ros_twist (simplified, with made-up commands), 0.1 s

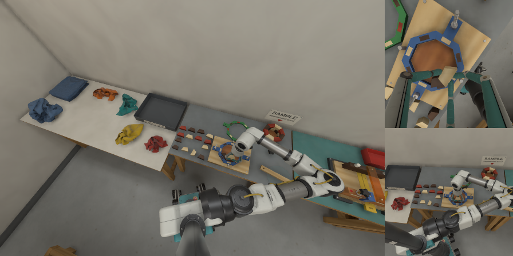R 287 -359 86, 0 0 -100, -87 50 0, 25, tips 0 -26 199, 10 12 197, -10 12 197. Base. Camera 50 -25 1044, 49 -9 -87, -19 -98 -1

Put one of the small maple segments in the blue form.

twist: {linear: {x: 0.000, y: 0.000, z: 0.000}, angular: {x: 0.00, y: 0.00, z: 0.00}}
gripper: {position: 0.011}
thumb: {thumb_x: 0.000, thumb_y: 0.000, thumb_z: 0.000}
index: {index_x: 0.000, index_y: 0.000, index_z: 0.000}
middle: {middle_x: 0.000, middle_y: 0.000, middle_z: 0.000}
cmd_vel: {linear: {x: 0.000, y: 0.000}, angular: {z: 0.00}}
